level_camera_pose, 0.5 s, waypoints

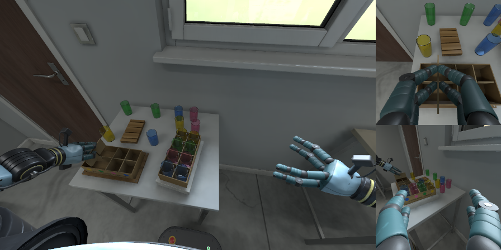R 297 364 196, -69 22 69, 71 2 70, 112, tips 19 -66 131, 19 66 131, -19 66 131, -19 -66 131. L -401 494 305, 11 73 67, 99 -1 -15, 0, tips 19 6 130, 19 -8 130, -19 -8 131, -19 7 131. Base. Camera 628, 0 75 66, 100 0 0
R574591299431522569571502570112t500500500i500500500m500500500r500500500 L400623326511573567599499485000t500500500i500500500m500500500r500500500 B500500500

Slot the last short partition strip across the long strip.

L400627327t500498499i500504498m500504498r500496498
